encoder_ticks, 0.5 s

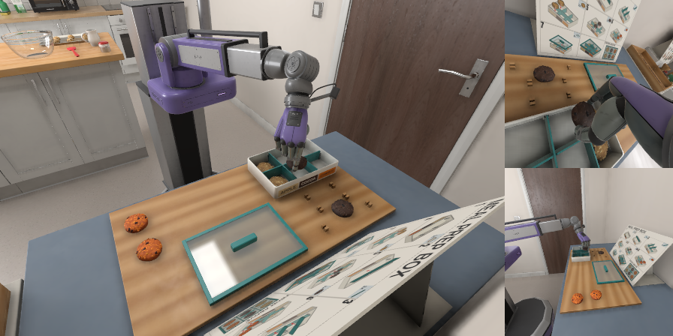R joints -5 97 127 -26 -78 62, 726 -5 96, -1 11 -99, 58 -81 -10, 26, tips 15 14 122, 15 76 123, 7 33 76, -8 30 69, -17 31 61. Torso joints 612. Base. Camera 1093 -429 511, -62 47 -63, 60 80 0
1990,3151,127,1754,1156,2754,26,15,14,122,15,76,123,7,33,76,-8,30,69,-17,31,61,612,0,0,2048

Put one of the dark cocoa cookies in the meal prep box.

1963,3140,120,1758,1165,2770,11,15,21,121,15,68,122,7,33,76,-8,30,67,-17,31,62,612,0,0,2048
